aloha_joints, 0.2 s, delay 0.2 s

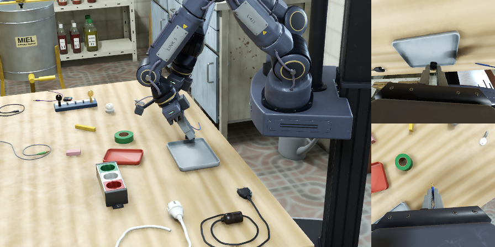R joints -37 63 19 88 -64 54 101, 437 157 86, 36 -2 -93, -14 -99 -3, 4. L joints 7 38 -15 101 -15 66 3, 342 318 68, -49 -8 -87, 16 -99 0, 16. Torso joints 540. Base. Camera 131 1807 787, 14 -90 -42, -99 -14 -2
[0.121, 0.658, -0.262, 1.769, -0.257, 1.158, 0.044, 0.14, -0.640, 1.093, 0.337, 1.535, -1.125, 0.939, 1.765, 0.04, 0.540, 0.000, 0.000, 0.000]

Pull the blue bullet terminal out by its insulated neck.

[0.175, 0.692, -0.278, 1.796, -0.270, 1.079, 0.013, 0.00, -0.531, 1.233, 0.357, 1.256, -0.960, 1.043, 1.624, 0.00, 0.540, 0.000, 0.000, 0.000]
